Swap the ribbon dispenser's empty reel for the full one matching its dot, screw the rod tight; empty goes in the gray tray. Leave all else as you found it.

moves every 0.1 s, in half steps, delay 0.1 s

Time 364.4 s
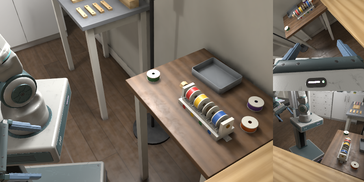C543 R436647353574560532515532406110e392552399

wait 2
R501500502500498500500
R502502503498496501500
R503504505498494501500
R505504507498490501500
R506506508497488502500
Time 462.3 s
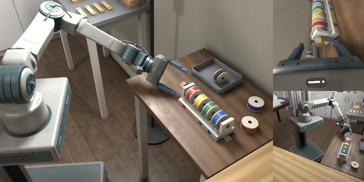C543 R536688460582529451454584473090e410634509

R475428520484492550500e532304417
R474422523484490553500e536318394
R478428521486490546500
R485446513490494534500
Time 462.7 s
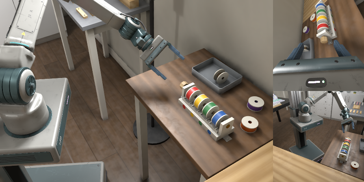C543 R529671466568555451426553458090e418586487

R491470509494496519500
hold
hold
hold
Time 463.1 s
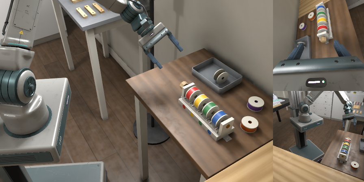C543 R527666467562561450422542454090e420580481

hold
hold
hold
hold
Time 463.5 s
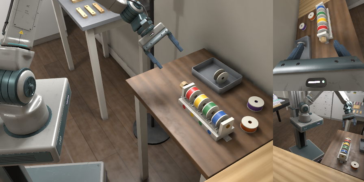C543 R528666467562561450422543454090e420580482

hold
hold
hold
hold
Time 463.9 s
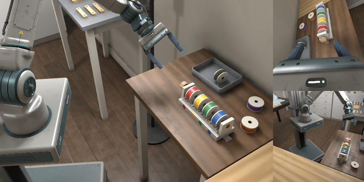C543 R528666467562561450422543454090e420580482

done
